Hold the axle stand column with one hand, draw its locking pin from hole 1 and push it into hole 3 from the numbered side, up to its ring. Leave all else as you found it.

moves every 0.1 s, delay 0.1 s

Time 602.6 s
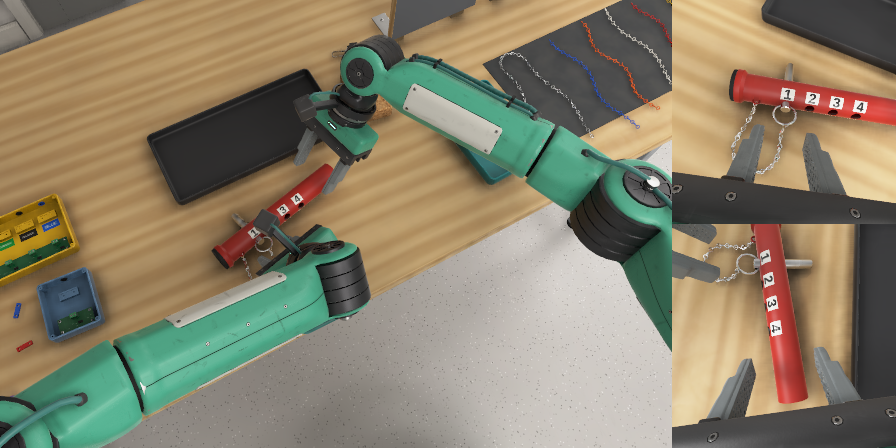C566 R489699358459586468433495574059e586652319 L474699326457577546574501567039e429624248

R501515501 L492508507
R501520501 L490512510
R501521500 L490513510
R501517499 L492512508
R501510499501501500460 L494510506
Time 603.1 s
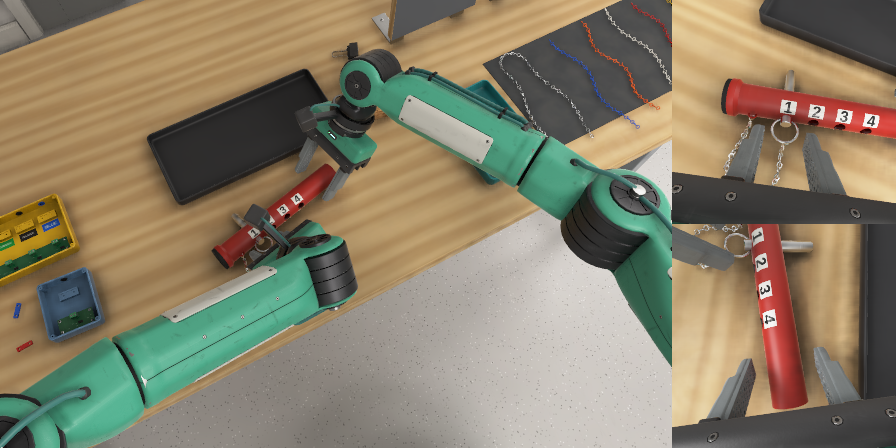C566 R489708359459586468433495574059e585656318 L470704330456577546574502568039e429627248

R502504499501501500460 L496506504
R502501499500500500460 L498504502501500500500
R501499498500500500465
hold
hold
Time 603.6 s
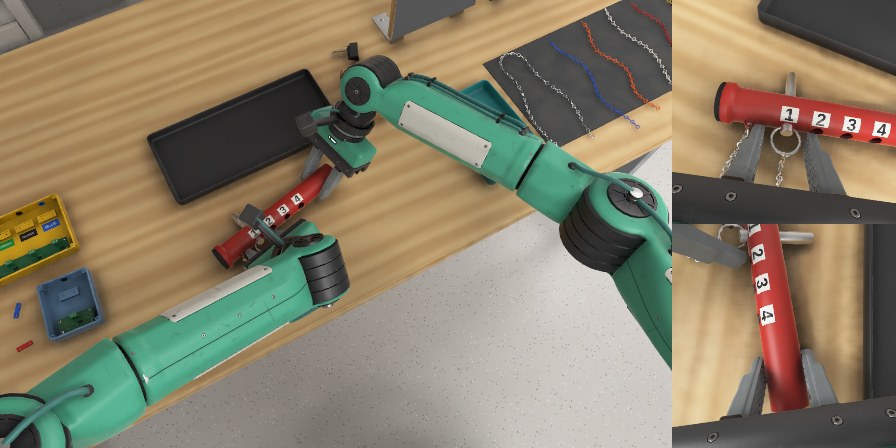C566 R489710359459586469433495574034e585658318 L468707332456577546574501568039e429630249

L501499499500500501461
hold
hold
hold
R501499499500500501500 L502498498
R501499499502500502500 L506497493502500501500
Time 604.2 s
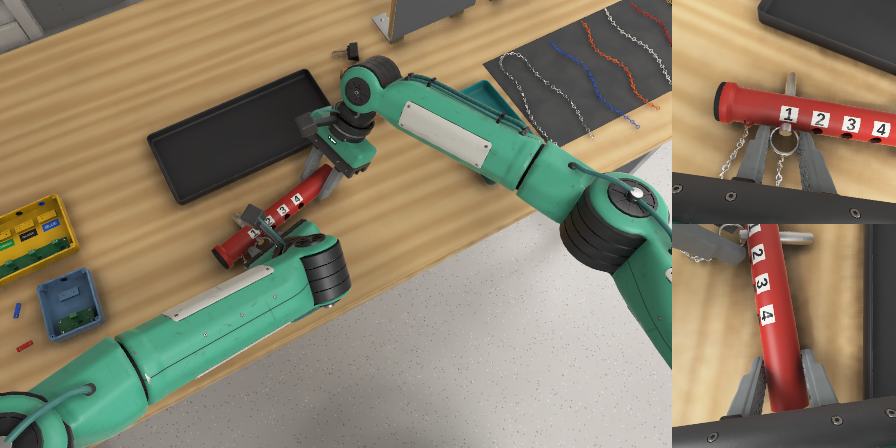C566 R489710359459586469433495574034e585658318 L468707332455577546574502568028e429630249

R501499499503500504500e507500503 L511496488504500503500e504497503
R501499499504500504500 L513497486504500504500
R501499499503500504500 L513497488503500503500
R501499499502500502500 L509498492502500502500
R501499500501500502500 L505499495502501501511
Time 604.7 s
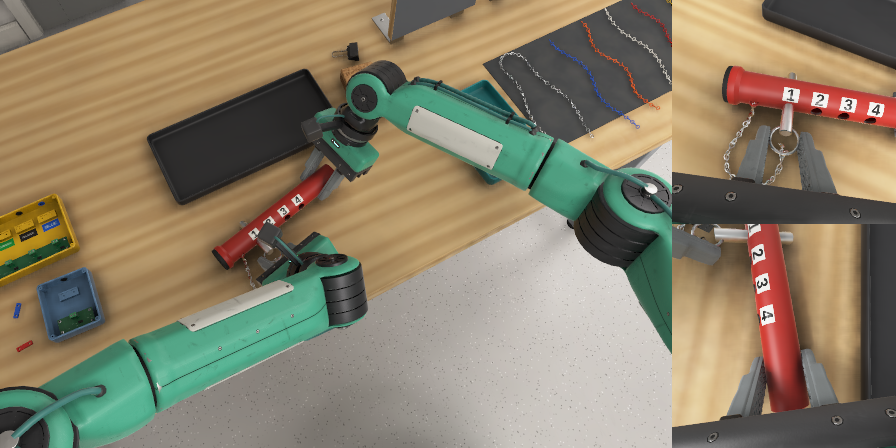C566 R489710359455585473433488574034e590658320 L473706327452572550573502568028e431629250

L503499497501501501500
R501499499
hold
L499499501
L494500506
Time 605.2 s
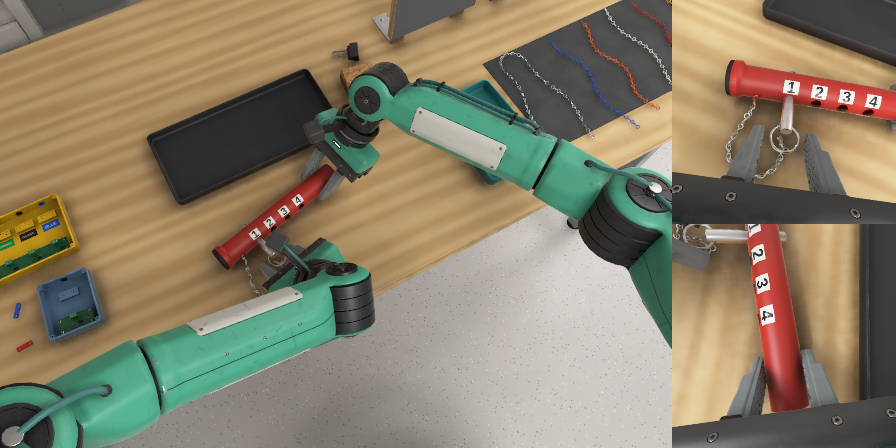C566 R489710359454585474433486573034e591658320 L474706326451571551573502568039e431629251

R501499499 L490500511
L488500513
L490500511
L493500507
L496499504
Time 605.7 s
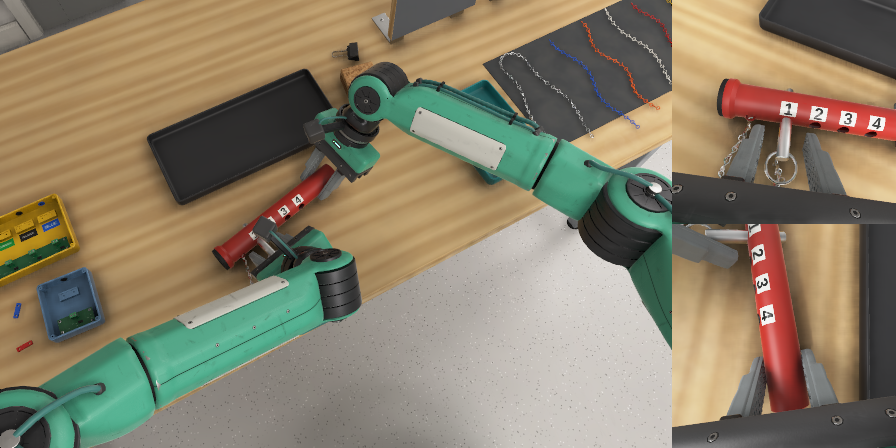C566 R489710359454585474433486573034e591658320 L469706331451571551573502568039e430630250

Le501499501
hold
hold
L501499499500500500461
hold
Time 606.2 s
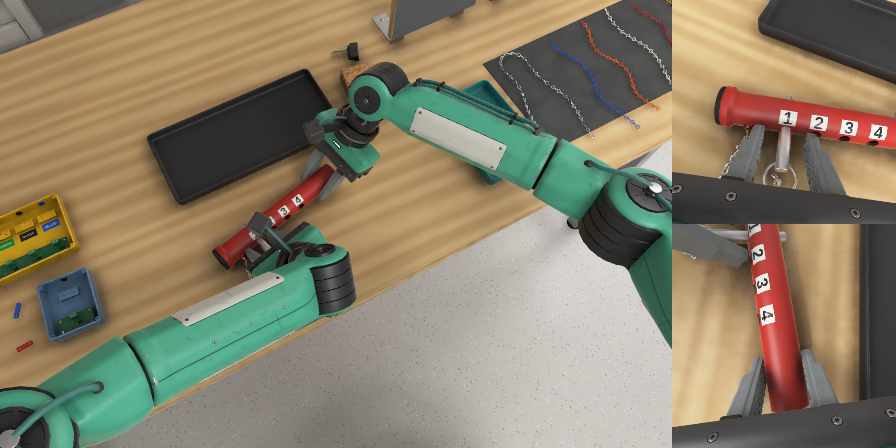C566 R489710359454585474433486573034e591658320 L468706332451571551574502568039e430630250

hold
hold
L501499499
L505498495
L509497490
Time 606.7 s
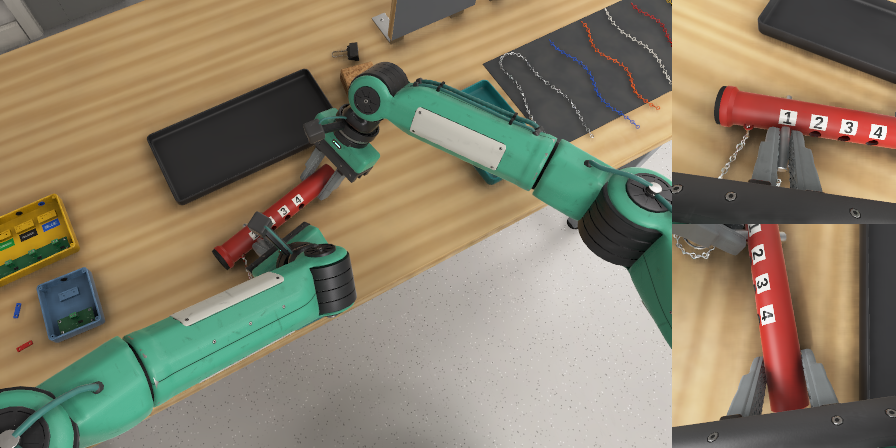C566 R489710359454585474433486573034e591658320 L468706332451571551574502568011e430630250

L511496488
L511496488
L509497490
L507497493
L504498496
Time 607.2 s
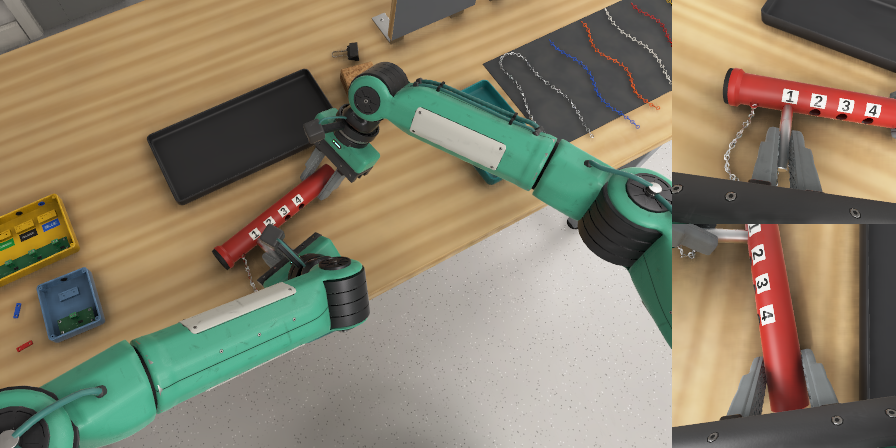C566 R489710359454585474433486573034e591658320 L473705327451571551574502568011e431629250

hold
hold
hold
L505497495e504497503
L510496490
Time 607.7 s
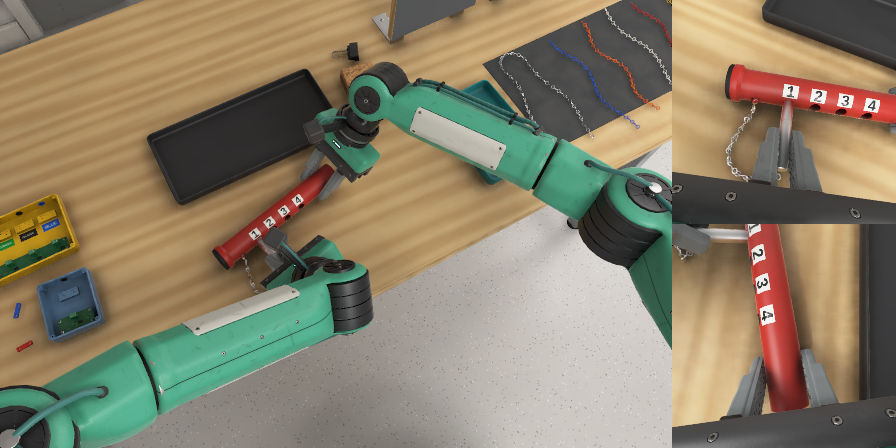C566 R489710359454585474433486573034e591658320 L474705326451571551573502568011e431629250

L510496490
L508497495
L511498504
L517499513
L521500518
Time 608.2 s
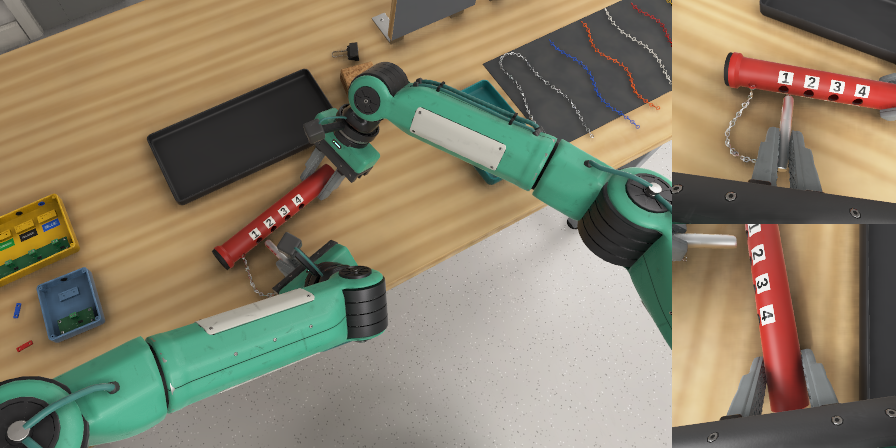C566 R489710359454585474433486573034e591658320 L479704325451571551574502568011e433628252

L521500519
L517500516e518502515
L512499512
L506498506
L502499501
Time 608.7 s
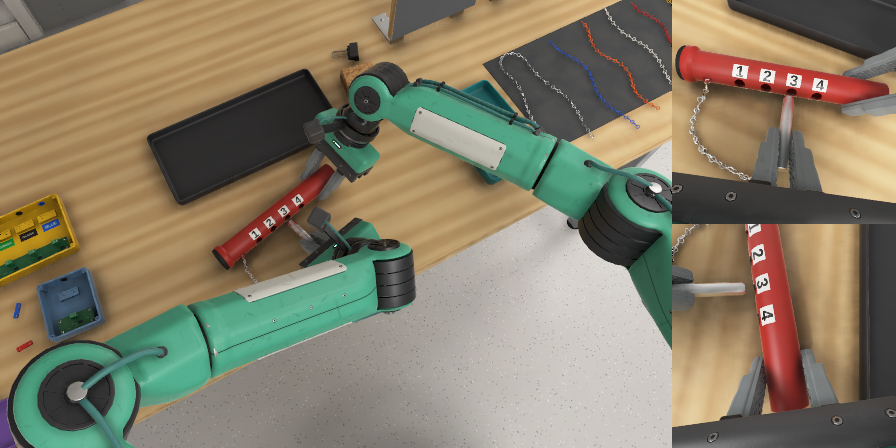C566 R489710359454585474433486573034e591658320 L487704333451571551573502568011e442629260

hold
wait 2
L500499500
L499499501
L498500502
L497500503
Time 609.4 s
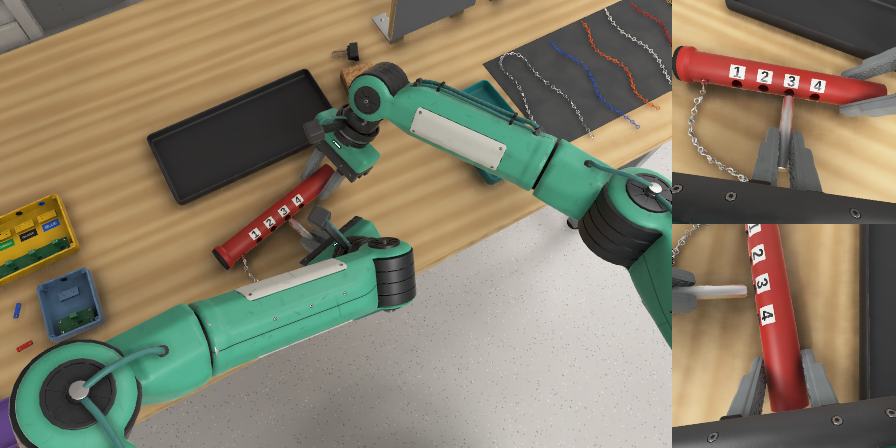C566 R489710359454585474433486573034e591658320 L487704334451571551574502568011e442629260

L497500503
L497499503
L497500503
L497500503
L497500503
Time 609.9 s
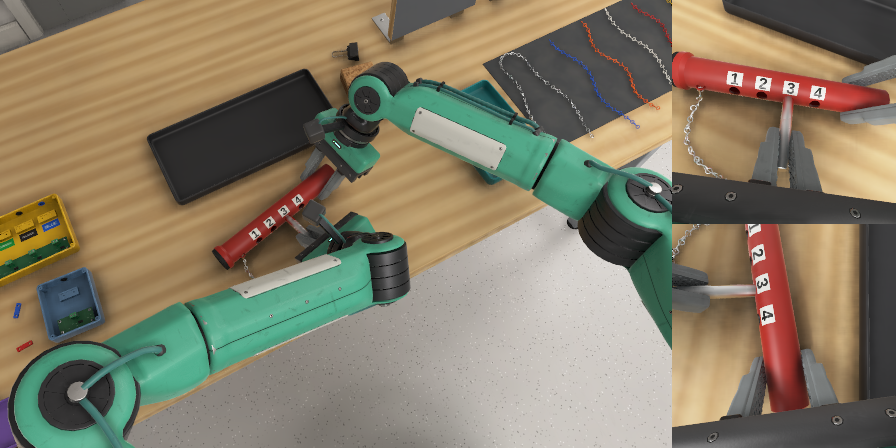C566 R489710359454585474433486573034e591658320 L485705336451571551574502568011e442630260

L497499504
L497499504
L497500503
L497500503
L497500503
